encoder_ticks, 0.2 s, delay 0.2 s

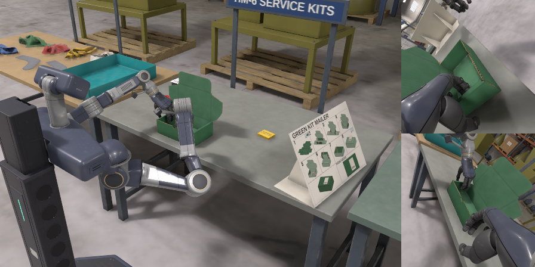R joints 42 78 -45 99 76 -94 6, 504 -152 132, 7 6 -100, 77 63 9, 25, tips 15 27 124, 24 66 125, 6 67 125, -10 41 66, -22 39 60. L joints 14 90 -58 27 96 -86 -80, 680 116 55, 19 -1 -98, -2 100 -2, 52, tips 15 -14 124, 24 -80 126, 6 -80 125, -10 -40 71, -21 -39 60. Torso joints 369. Base. Camera -598 -1146 965, 68 55 -49, 62 -78 0
2526,2933,1540,3175,2910,978,2119,25,15,27,124,24,66,125,6,67,125,-10,41,66,-22,39,60,2206,3074,1386,2355,3146,1072,1140,52,15,-14,124,24,-80,126,6,-80,125,-10,-40,71,-21,-39,60,369,0,0,2048

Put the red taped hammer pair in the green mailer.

2526,2932,1539,3177,2909,978,2120,25,15,27,124,24,66,125,6,67,125,-10,41,66,-22,39,60,2289,3105,1405,2536,3144,1061,1361,52,15,-14,124,24,-81,126,7,-80,125,-10,-39,68,-21,-39,59,370,0,0,2048
